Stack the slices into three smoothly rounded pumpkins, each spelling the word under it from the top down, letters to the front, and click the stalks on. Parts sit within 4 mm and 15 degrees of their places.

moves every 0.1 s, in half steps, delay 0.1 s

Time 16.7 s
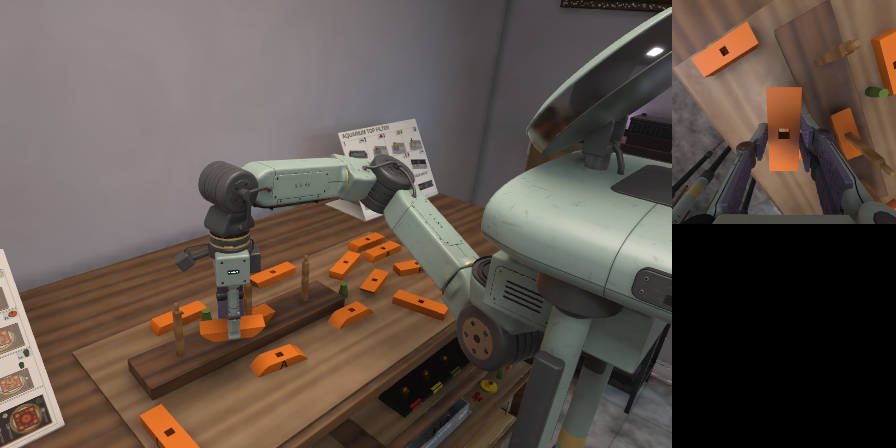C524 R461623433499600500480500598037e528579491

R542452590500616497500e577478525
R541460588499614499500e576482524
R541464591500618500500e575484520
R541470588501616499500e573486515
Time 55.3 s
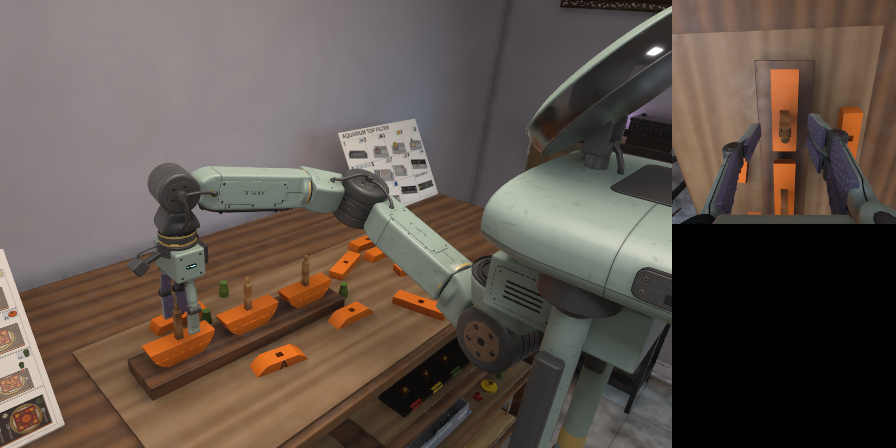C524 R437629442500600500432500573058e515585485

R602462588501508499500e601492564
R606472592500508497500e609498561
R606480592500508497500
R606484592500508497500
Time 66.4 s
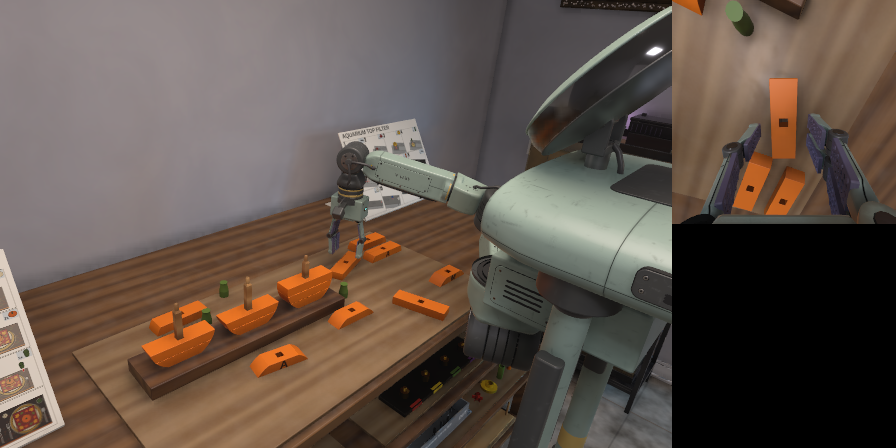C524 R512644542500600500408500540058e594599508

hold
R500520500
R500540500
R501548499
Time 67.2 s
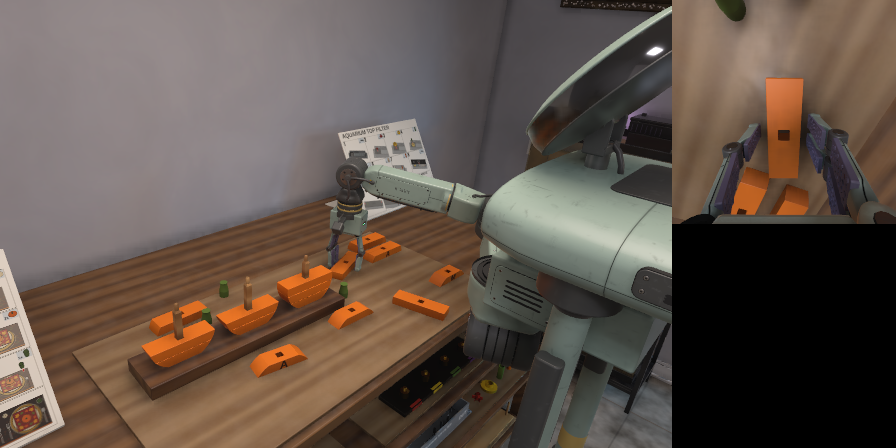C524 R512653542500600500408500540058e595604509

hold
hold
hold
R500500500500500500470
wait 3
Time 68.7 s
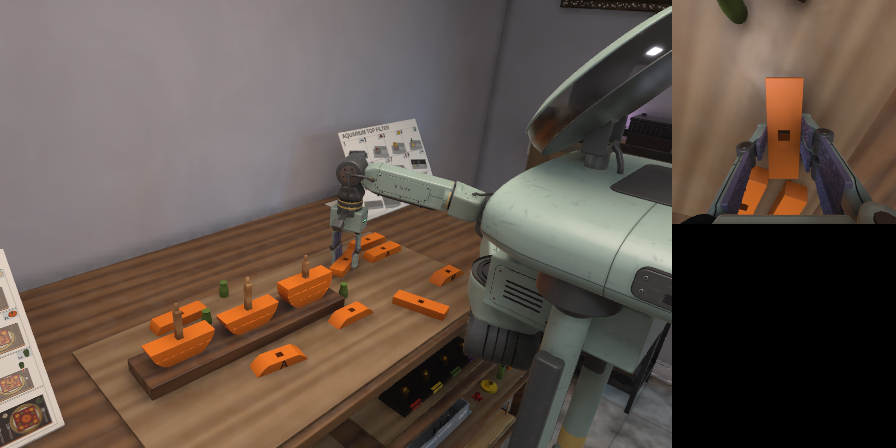C524 R511651542500600500408500540037e595602508

R461398440499508499500
R447412420500512500500
R438428404500514500500
R434442397500516500500
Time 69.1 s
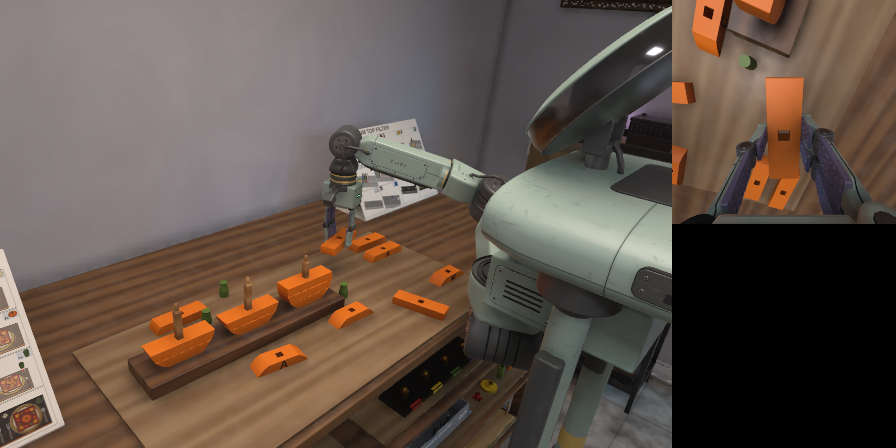C524 R504630531500600500411500545037e589591507

R431452394499516501500
R430458390499516501500
R430466390499516499500
R427472387499516499500
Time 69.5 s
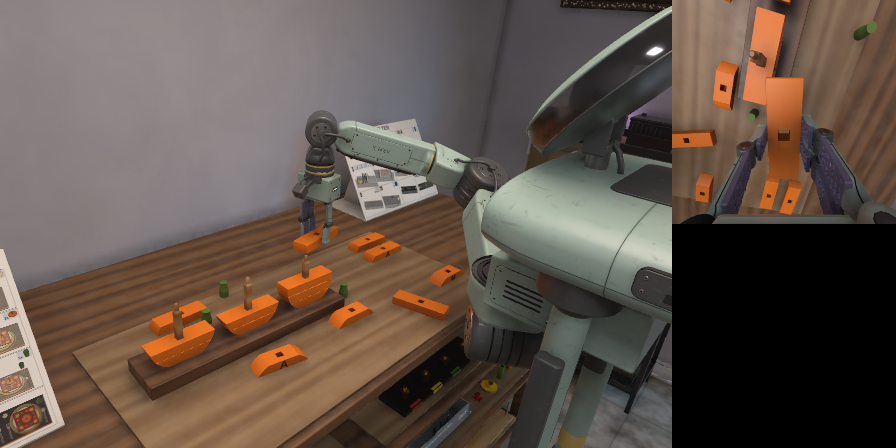C524 R492620513500600501416500554037e578582505

R427478390499516501500
R427482390499516501500
R428486389499516501500e410494482
R427494387499516501500e404500479
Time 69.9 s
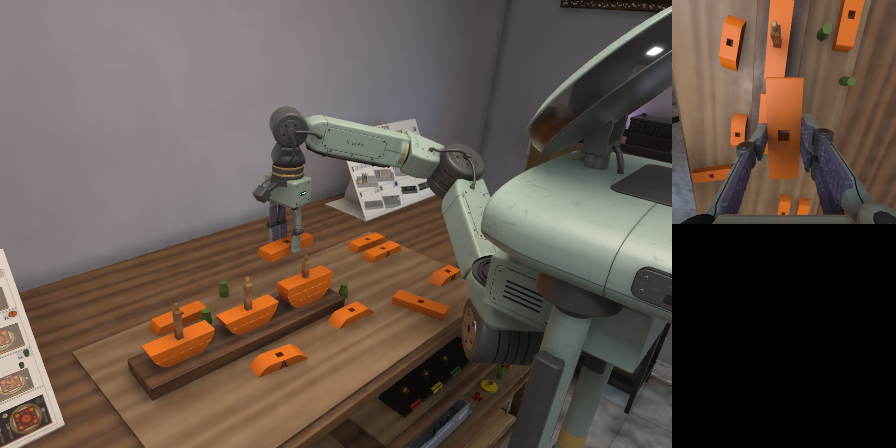C524 R477615490500600500422500563037e561575501

R435504399499514501500e418498476
R450512423500512500500e438494476
R470514454
R488510481
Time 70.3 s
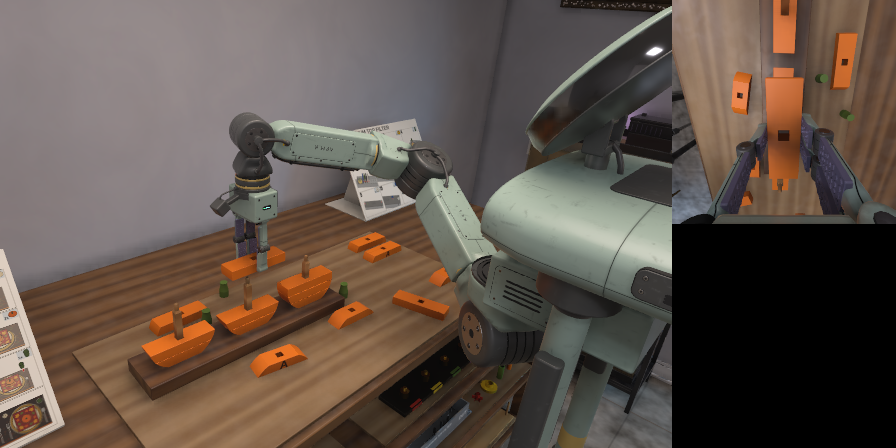C524 R462614467501600500430500572037e544574497

hold
R501500501
hold
R499508501
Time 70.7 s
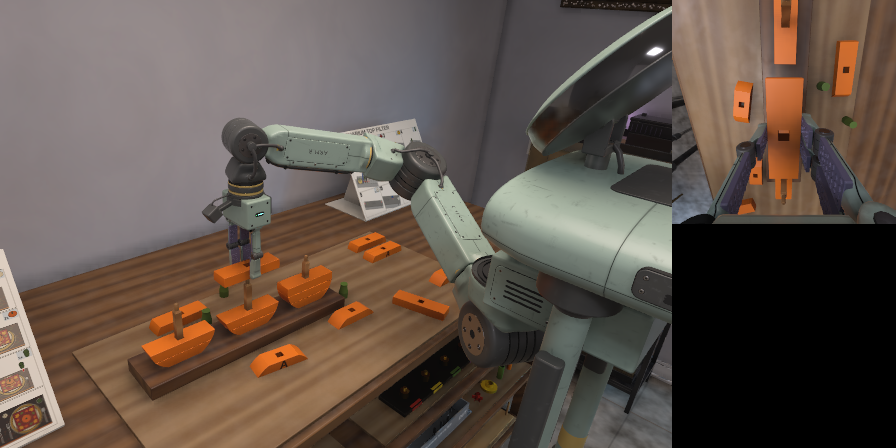C524 R460616464500600500431500572037e543574496

R500522500
R500534500
R500538500
R500546500
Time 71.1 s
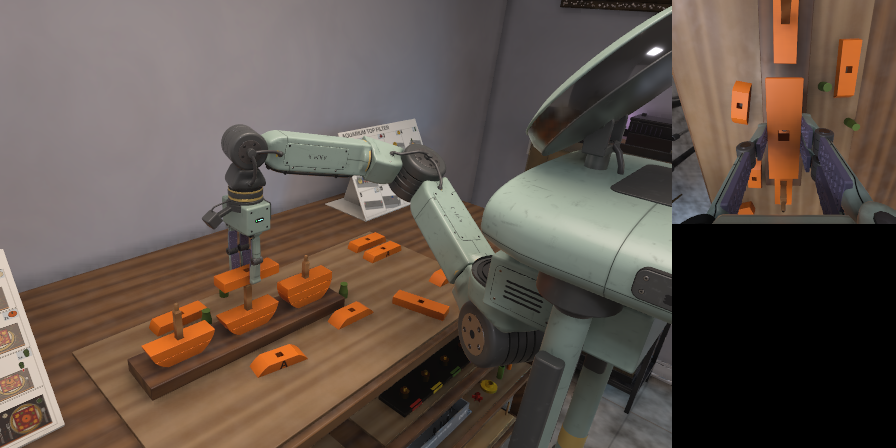C524 R460619464501600500431501572037e543576497

R501562501
R500568500
R500556500
R500534500
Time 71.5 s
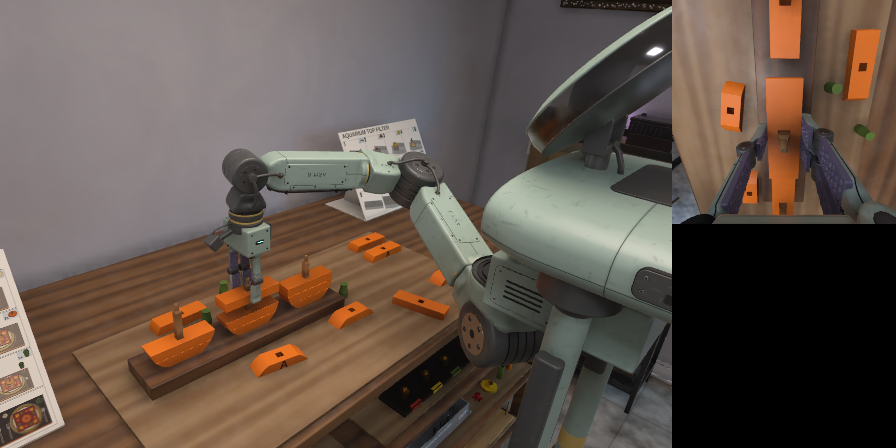C524 R460630464501600500431500572037e543581500

hold
R500502500
hold
hold
R500500500500502500521
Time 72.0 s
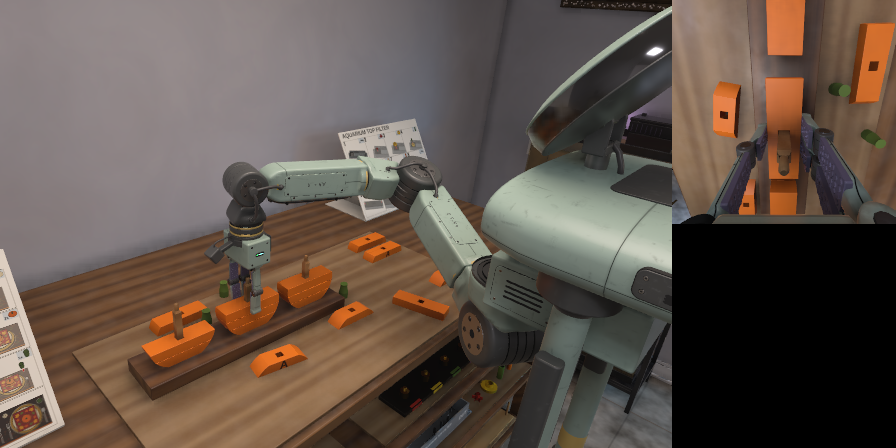C524 R460636464500600500431500572037e543583500

hold
hold
hold
hold
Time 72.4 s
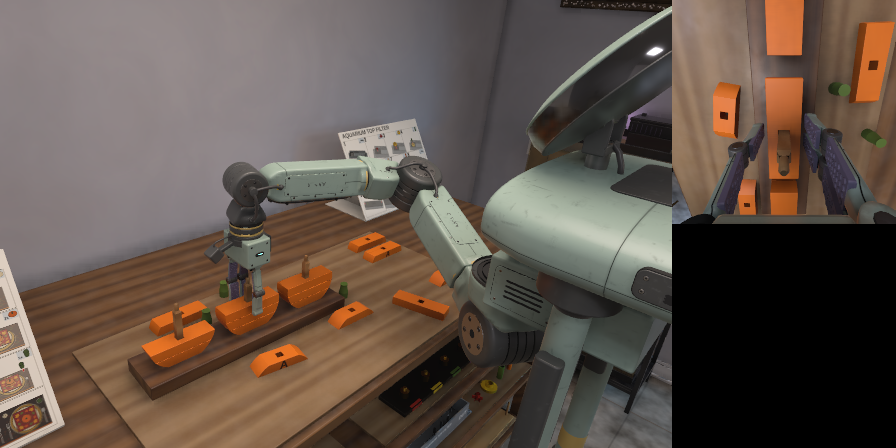C524 R460636464500600500431500573054e543583500

hold
R500482500
R500448500
R522424509500508500500e524472496
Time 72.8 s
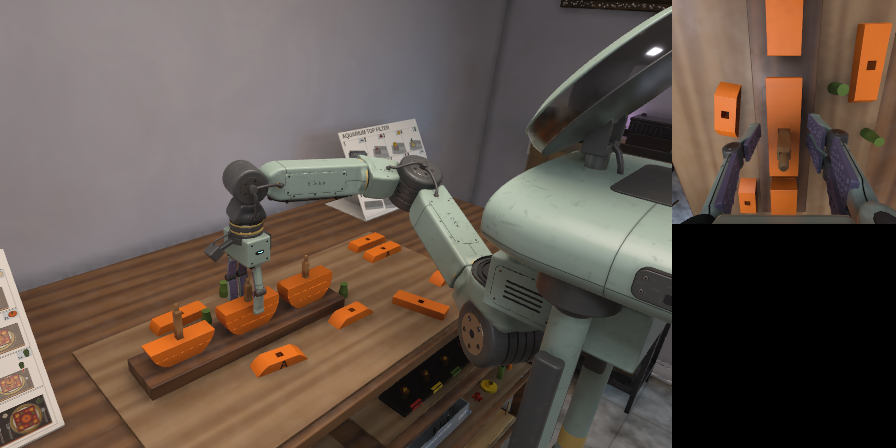C524 R460634464500600500431500573058e543582500

R565420524500524500500e558486514
R604440541500540500500e599492524
R625466549500548500500e628492523
R634488549500552500500e645494515
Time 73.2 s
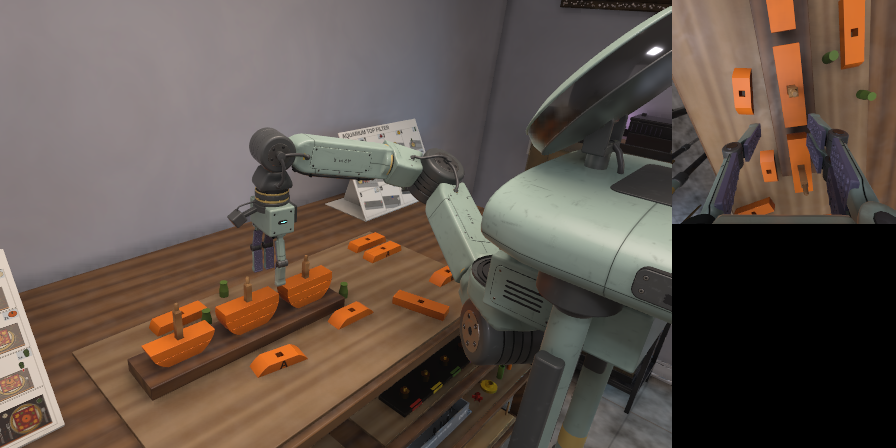C524 R475620470499600500447500585058e554579502

R634502549499552499500
R635512550500552497500
R636518552500554497500
R635524550499552499500
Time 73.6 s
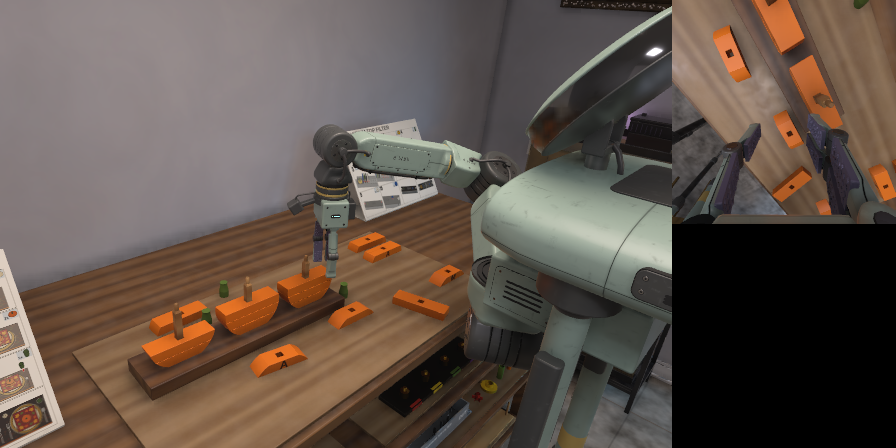C524 R503620480499600501481499598058e584579503

R634530549499552499500
R631536549499552499500e644518439
R631542549500552497500e638520427
R628552546500550497500e627534424
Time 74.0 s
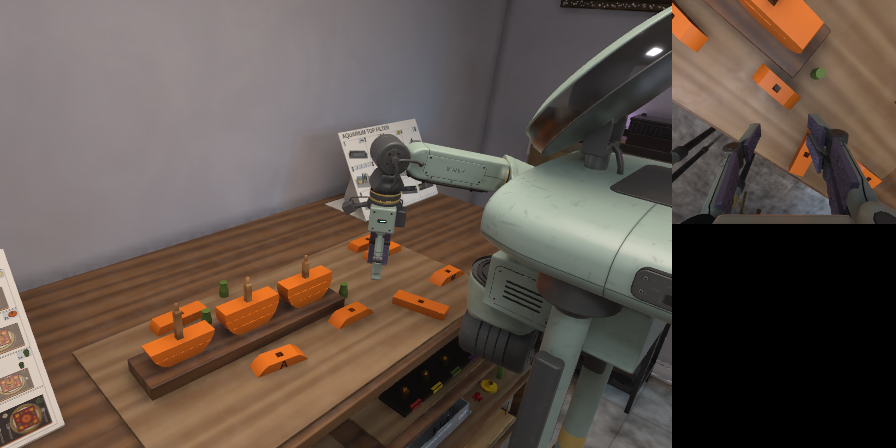C524 R526625489499600500513500599058e615584495

R624564544499546499500e611552425
R600568537499538499500
R568568524500526497500
R535554513500514497500
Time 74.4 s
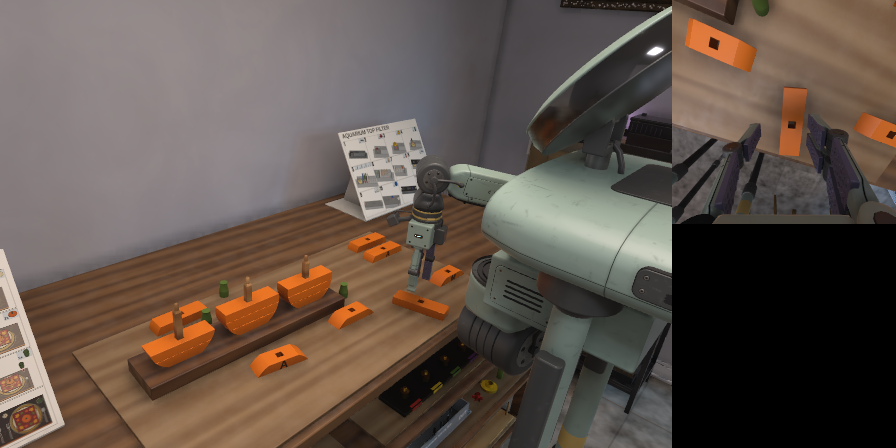C524 R550637497499600500544501590058e638593479

R513528504
hold
hold
hold
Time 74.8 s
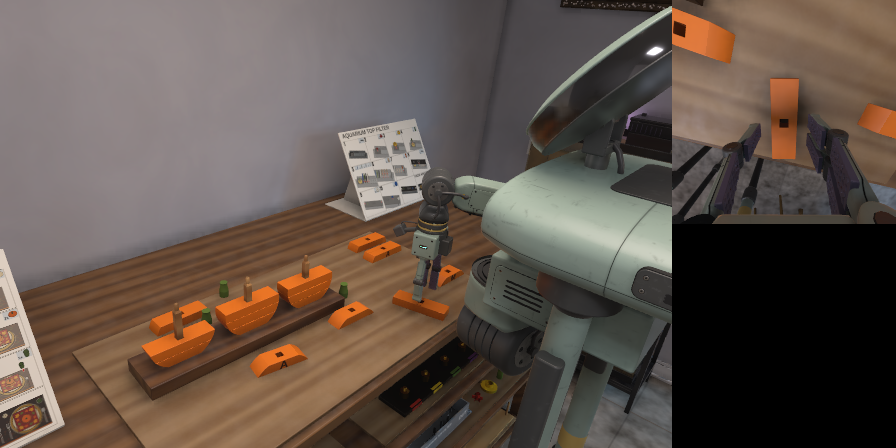C524 R555644499500600499549500587058e642596476

R500520500
R500540500
R500548500
R500540500
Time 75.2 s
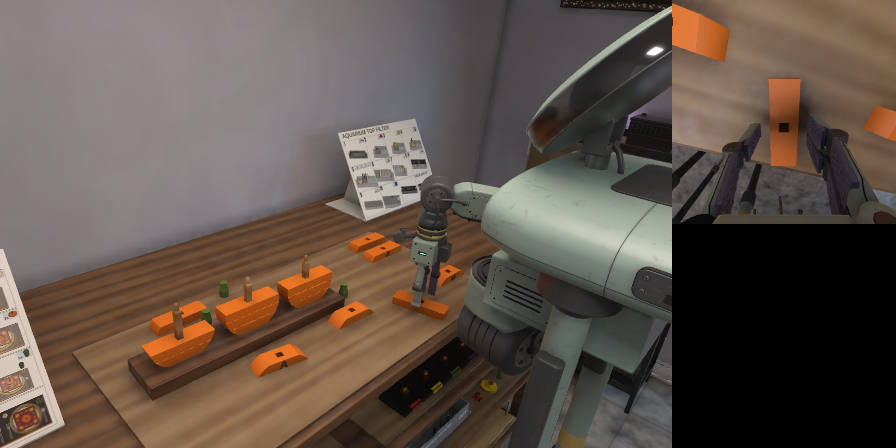C524 R555648499500600499549500587058e642598477

R500524500
R500510500
hold
R500500500
R500500500501500501470
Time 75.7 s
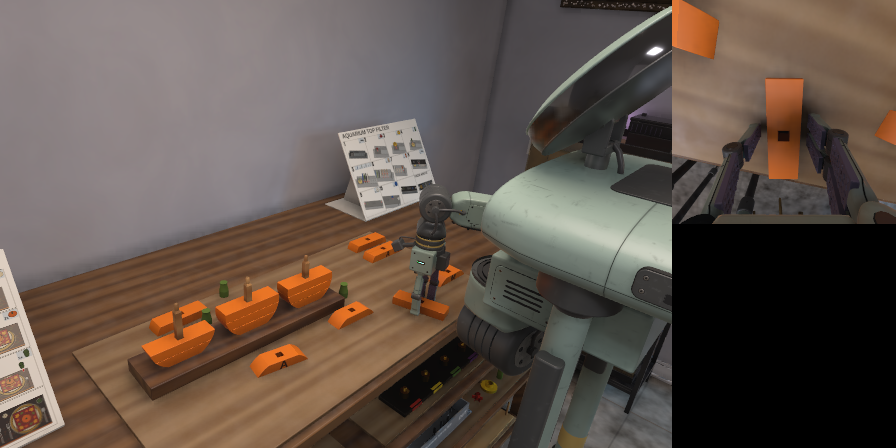C524 R555654499500600500549500587058e642601477

hold
hold
hold
hold
